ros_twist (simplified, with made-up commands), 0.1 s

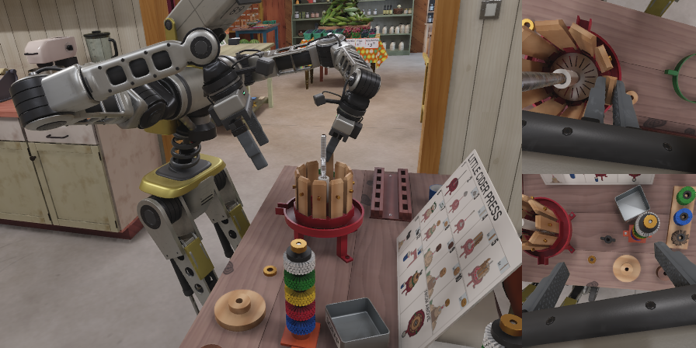R 426 -296 1126, 37 20 -91, 48 -87 0, 110. L 419 43 988, -41 -10 -91, -25 97 0, 11. Base. Camera 802 -896 1394, -49 77 -41, 86 51 -6

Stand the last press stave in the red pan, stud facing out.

right_twist: {linear: {x: 0.000, y: 0.000, z: 0.000}, angular: {x: 0.00, y: 0.00, z: 0.00}}
right_gripper: {position: 0.110}
left_twist: {linear: {x: 0.000, y: 0.000, z: 0.000}, angular: {x: 0.00, y: 0.00, z: 0.00}}
left_gripper: {position: 0.008}
cmd_vel: {linear: {x: 0.000, y: 0.000}, angular: {z: 0.00}}
